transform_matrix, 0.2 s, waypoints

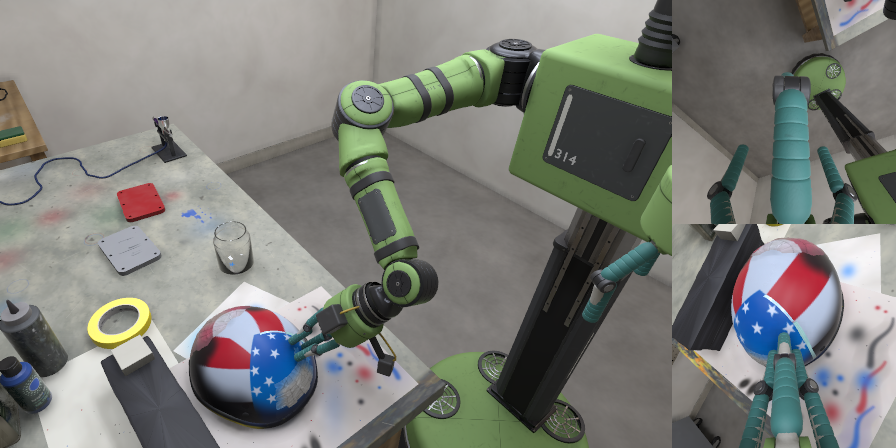R 577 -156 96, 53 -46 -71, -59 -81 8, 19. L 400 190 384, 0 0 -100, 0 -100 0, 102. Camera 801 228 708, -48 -62 -62, -80 60 1
right matrix: 0.609 -0.586 0.535 0.577 -0.374 -0.807 -0.457 -0.156 0.699 0.078 -0.711 0.096; gripper: 0.019
left matrix: 1.000 0.000 0.000 0.400 0.000 -1.000 0.000 0.190 0.000 0.000 -1.000 0.384; gripper: 0.102

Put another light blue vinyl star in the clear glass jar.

right matrix: 0.609 -0.585 0.536 0.580 -0.366 -0.807 -0.464 -0.159 0.704 0.086 -0.705 0.092; gripper: 0.013
